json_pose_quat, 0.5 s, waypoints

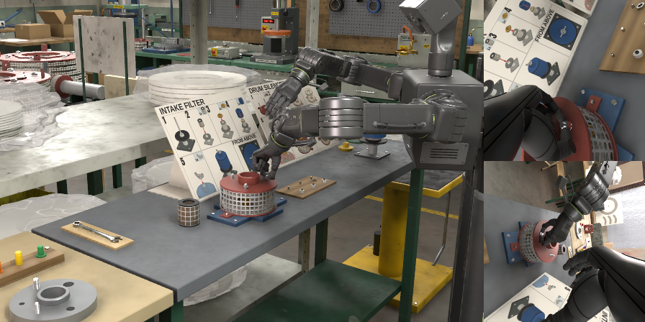R 491 -125 232, 53 -8 -84, 16 99 0, 72, tips 13 -3 104, 18 82 105, 4 81 105, -11 82 102, -23 82 89. L 506 60 85, 13 13 -98, -57 82 3, 1, tips 13 -30 90, 15 -51 91, 6 -36 57, -8 -34 51, -18 -34 46. Base. Camera 388 1690 614, 11 -95 -28, -99 -12 1
{"right": {"position": [0.491, -0.125, 0.232], "rotation": [0.281, 0.075, 0.957, -0.022], "gripper": 0.072, "thumb": [0.013, -0.003, 0.104], "index": [0.018, 0.082, 0.105], "middle": [0.004, 0.081, 0.105], "ring": [-0.011, 0.082, 0.102], "little": [-0.023, 0.082, 0.089]}, "left": {"position": [0.506, 0.060, 0.085], "rotation": [0.084, -0.297, 0.950, 0.041], "gripper": 0.001, "thumb": [0.013, -0.030, 0.090], "index": [0.015, -0.051, 0.091], "middle": [0.006, -0.036, 0.057], "ring": [-0.008, -0.034, 0.051], "little": [-0.018, -0.034, 0.046]}, "base": [0.000, 0.000, 0.000]}

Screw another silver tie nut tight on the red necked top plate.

{"right": {"thumb": [0.013, -0.004, 0.104], "index": [0.018, 0.082, 0.104], "middle": [0.004, 0.082, 0.105], "ring": [-0.010, 0.081, 0.102]}, "left": {"position": [0.507, 0.060, 0.085], "rotation": [0.092, -0.233, 0.968, 0.027], "gripper": 0.003, "thumb": [0.014, -0.028, 0.091], "index": [0.015, -0.053, 0.091], "little": [-0.017, -0.035, 0.046]}}
